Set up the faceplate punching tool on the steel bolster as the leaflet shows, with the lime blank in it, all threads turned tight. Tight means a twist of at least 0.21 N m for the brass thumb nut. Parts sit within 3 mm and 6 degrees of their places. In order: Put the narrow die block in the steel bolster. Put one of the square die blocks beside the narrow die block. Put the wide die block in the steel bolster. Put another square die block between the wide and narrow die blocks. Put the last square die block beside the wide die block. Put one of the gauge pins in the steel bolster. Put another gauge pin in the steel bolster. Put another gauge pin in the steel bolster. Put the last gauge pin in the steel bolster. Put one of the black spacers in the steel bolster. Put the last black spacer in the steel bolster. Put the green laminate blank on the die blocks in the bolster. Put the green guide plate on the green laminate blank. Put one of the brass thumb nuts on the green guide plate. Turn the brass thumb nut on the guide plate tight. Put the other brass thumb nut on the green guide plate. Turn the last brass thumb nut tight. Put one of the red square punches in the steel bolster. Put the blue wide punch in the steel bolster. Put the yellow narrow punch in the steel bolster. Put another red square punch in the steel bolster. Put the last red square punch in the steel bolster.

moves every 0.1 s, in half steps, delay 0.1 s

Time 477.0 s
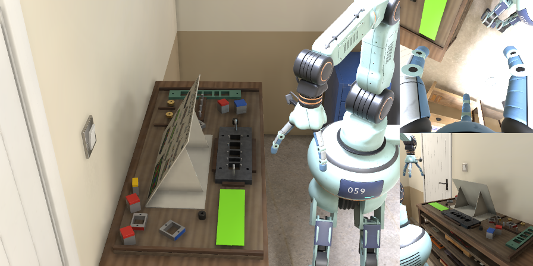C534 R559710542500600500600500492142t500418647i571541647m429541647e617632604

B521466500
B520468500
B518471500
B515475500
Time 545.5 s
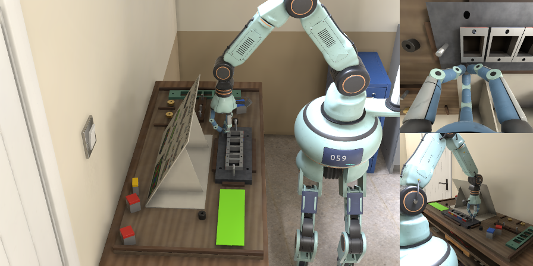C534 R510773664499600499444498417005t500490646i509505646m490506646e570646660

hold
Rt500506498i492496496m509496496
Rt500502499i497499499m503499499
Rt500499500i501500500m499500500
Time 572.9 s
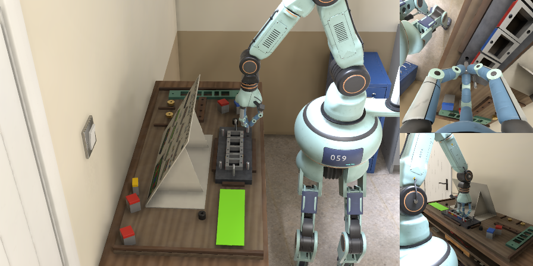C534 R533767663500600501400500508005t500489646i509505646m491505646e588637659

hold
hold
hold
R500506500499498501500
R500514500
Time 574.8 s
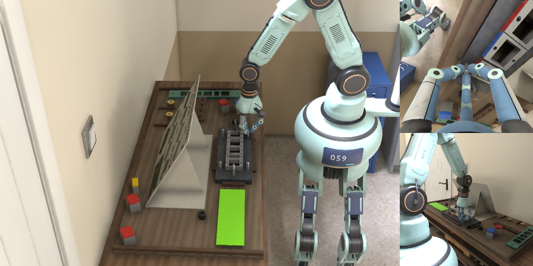C534 R533773662500600500400500507009t500487646i511506646m489506646e583639658

Rt500499500i502501500m498501500
Rt500499500
hold
Ri501501500
Rt500499500
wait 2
R500482500
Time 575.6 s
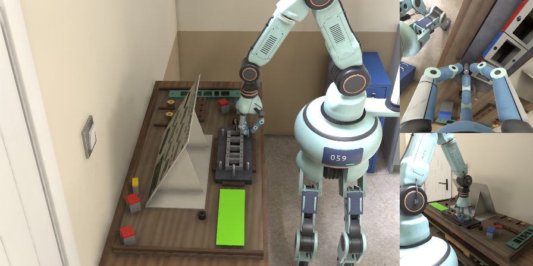C534 R533773662500600500400500507016t500484646i514508646m486508646e583639658

R500462503
R495442514500510500500
R490436532500524500500t500493500i506504500m494504500
R478452559500546500500t500490500i508505500m492505500
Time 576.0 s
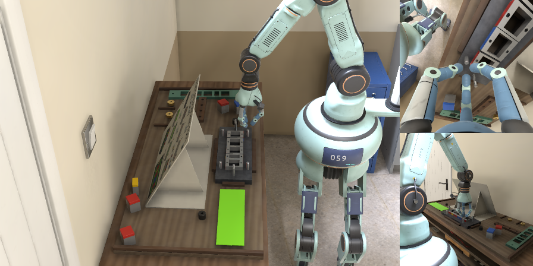C534 R533763664499600500401499513017t500483646i514508646m486508646e589636660

R471476582499564499500
R467498589500568497500t500496501
R469514583501562499500m498501500
R476528568503552500500
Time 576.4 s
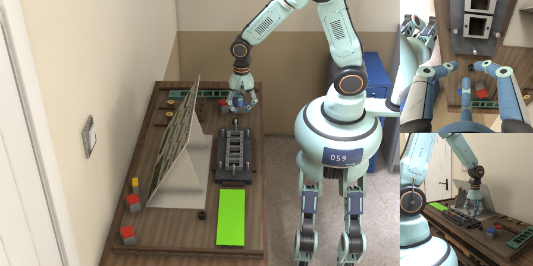C534 R527759681500600499417501555035t500474646i522513646m478512646e588636665

R484540550501538501500
R489550533501524501500
R494554519501514501500
R496544507501508501500
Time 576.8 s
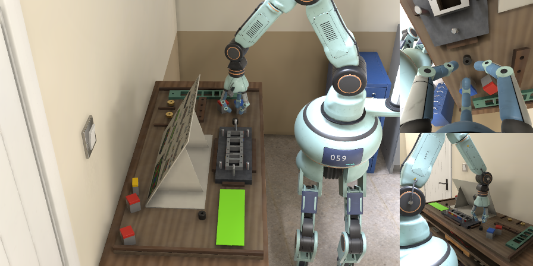C534 R523767691500600499432501574035t500474647i522513646m478513646e579640671

R499532501
R501516499
hold
R500500500
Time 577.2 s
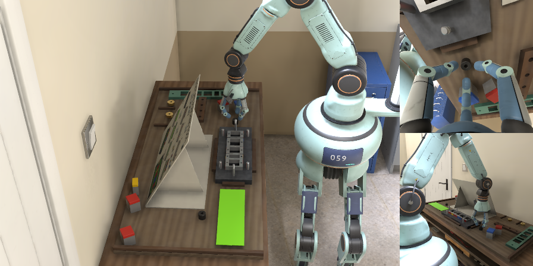C534 R523774692500600500435500576035t500474647i522513646m478513646e573643673

hold
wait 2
R500512500
R500522497500498497500
R500526497
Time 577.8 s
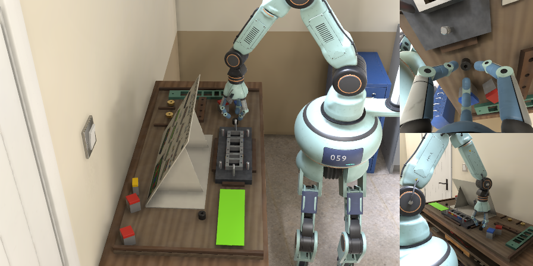C534 R523775692500600500435500576035t500474647i522513646m478513646e573644673

R500522500
R501512501
hold
R500500500
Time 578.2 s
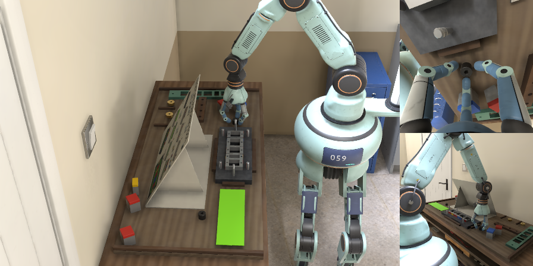C534 R523780692501600500434501575035t500474647i522513646m478513646e569646673

Rt500506499i497498500m504498500
hold
Rt500505500i497498500m504498500
Rt500504500i497498500m504498500
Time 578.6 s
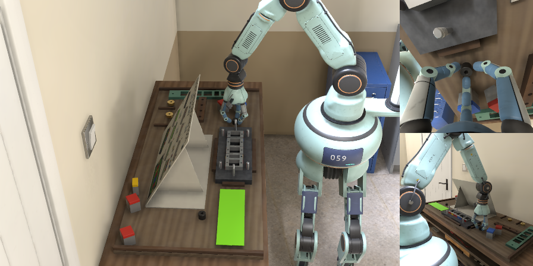C534 R523780692501600500434501575028t500479646i520512646m481511646e569646673

Rt500504500i497498500m504498500
Rt500505500i497498500m504498500
Rt500505500i496498500m504497500
Rt500501500i499500500m501499500
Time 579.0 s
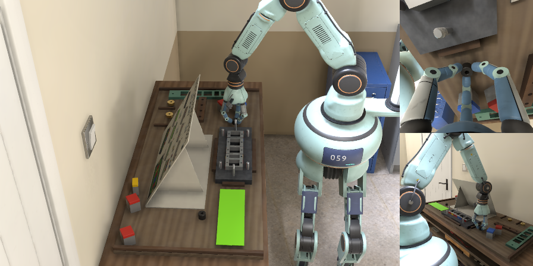C534 R523780691501600500434501575021t500483647i517510646m484510647e569646673

Rt500504497i494496496m507496496
Rt500509495i488492493m513492492
Rt500513493i484490491m516490490
Ri485492492m515491491
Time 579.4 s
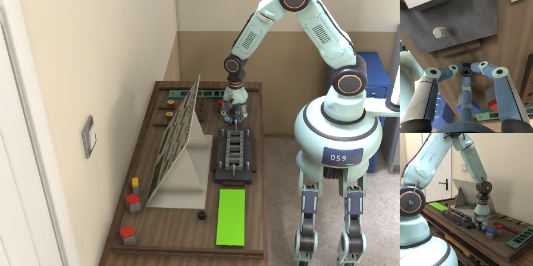C534 R523780692501600500434501575018t500484646i516509646m486509646e569646673

hold
hold
R500482500
R500462497
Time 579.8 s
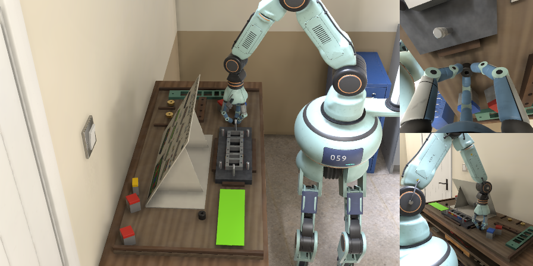C534 R523780692501600500434501575017t500484646i516509645m486508646e569646673

R501442479500492500500
R498432458500484500500
R498430443500478500500
R499436436500474500500
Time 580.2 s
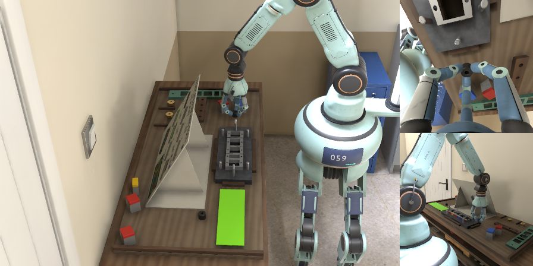C534 R523766685500600500429500570017t500484646i516509645m486508646e578641670

R499456439500476500500
R498478449500480500500
R497500468497488500500
R498516487
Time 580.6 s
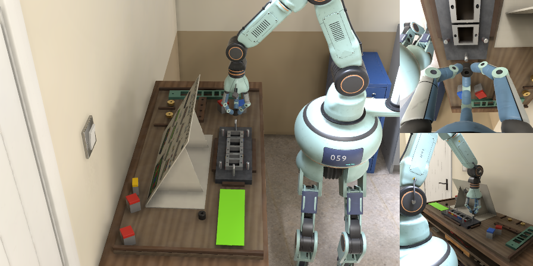C534 R522759673500600501418499557017t500484646i516509645m486508646e586637664

R499516499500498500500
hold
R500500500500500500500
hold
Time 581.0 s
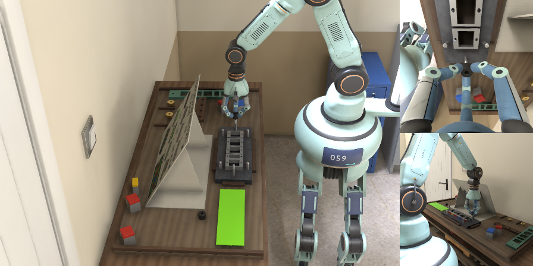C534 R522761673500600500417500556017t500484646i516509645m486508646e584638663

hold
R503502500
R504506498499502501500
R504510498
R501514499
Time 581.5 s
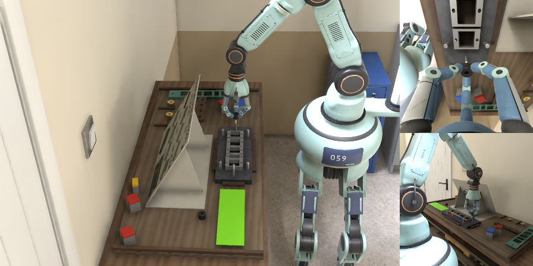C534 R523762673500600500418500557017t500484646i516509645m486508646e584638663

R500516500
R500518500
R500528500
R500540500
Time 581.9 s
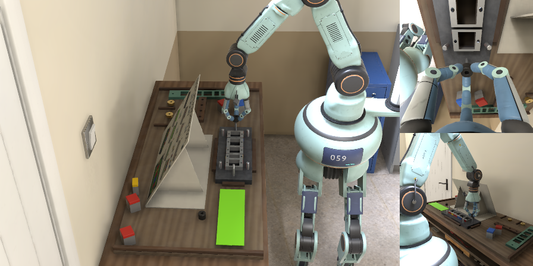C534 R523765672500600500418500557017t500484646i516509645m486509646e582639663

R500538500
R500530500
R500524500
R501516499
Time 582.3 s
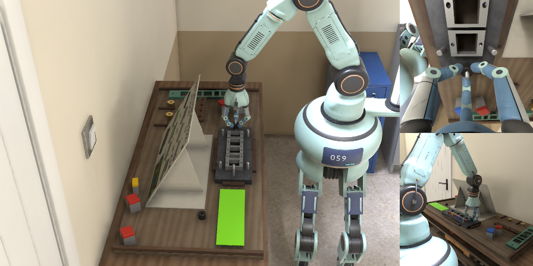C534 R523773673500600500418500557017t500484646i516509645m486509646e576642663

R500508500
hold
hold
Rt500509496i489495495m511492494
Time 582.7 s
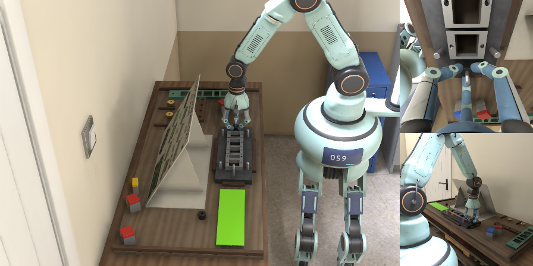C534 R523775672500600500418500557017t500484646i516509645m486509646e575643663

Rt500503499i496498499m504497499
Rt500499500i501500500m499501500
Rt500497500i503501500m498502500
Rt500496499i503502499m497502499
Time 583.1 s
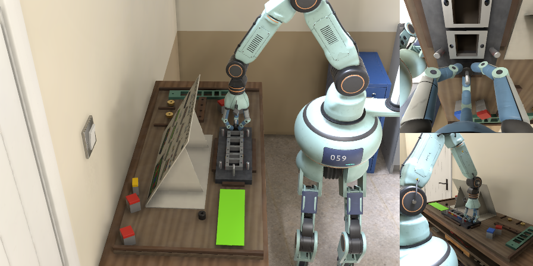C534 R523775673499600500418500557020t500483646i517509646m485509647e575643663

Rt500497500
Rt500497500i501501500m497501500
Rt500498501
Rt500498501i501500501m498501501
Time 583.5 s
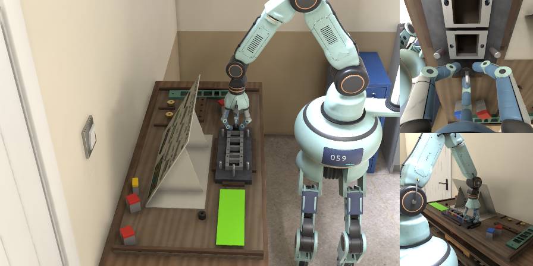C534 R523775673499600500418500557026t500479646i519511645m482511646e575643663

Rt500498501
Ri501501501
Rt500499500
hold
R500498500
R500482500
R500460500
R500434497
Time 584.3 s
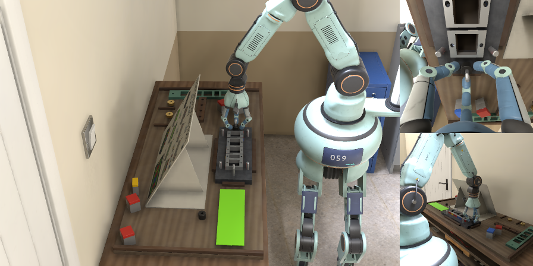C534 R523772673499600500418500557031t500477647i521512647m480512647e576642663

R500420489500496500500t500497500i502501500m497501500
R494438454500488500500
R489468417501478499500t500498500
R485486399503474500500
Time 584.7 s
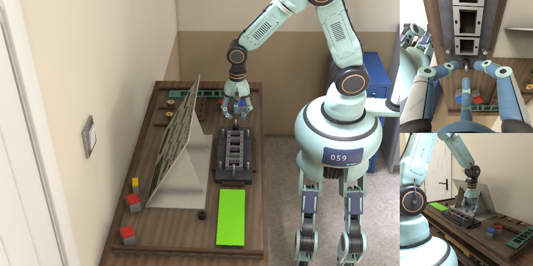C534 R522759668499600499416499554034t500474647i522513647m478512647e586637662

R484494396501474501500
R486498397500474500500
R487500396500472500500
R486502394500472500500
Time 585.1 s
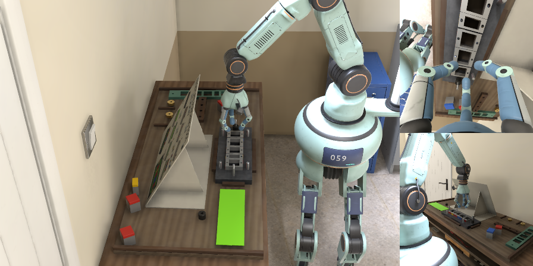C534 R519757643499600502406499533036t500474647i522513647m477513647e586639654

R484502396501474501500
R487502396501474501500
R486500397499472501500
R483502397500472500500
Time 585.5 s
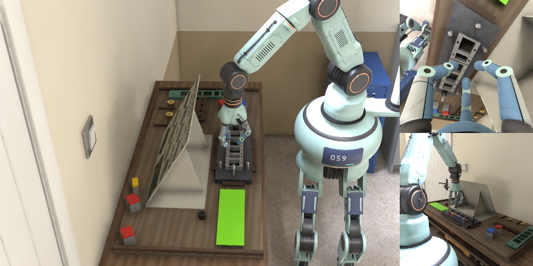C534 R515757620498600503401498513036t500474647i522513647m477513647e583643645

R482504399500474500500
R477508398500474500500
R473510399501474501500
R468516402501474501500
